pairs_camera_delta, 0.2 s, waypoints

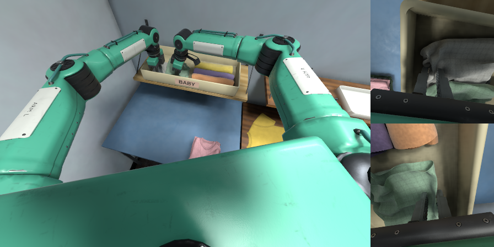R -49 -292 741, -20 38 90, -24 87 -42, 17. L -152 -305 749, 7 46 89, 28 -86 42, 17. Base. Camera 860, 0 -50 -87

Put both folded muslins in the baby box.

R: position x=-2 y=+5 z=-14 rotation rx=-0.4 ry=-0.2 rz=+0.0 | L: position x=-1 y=+0 z=-12 rotation rx=-1.6 ry=-0.4 rz=+0.3 | base forward=+0 left=+0 turn_left=+0.0
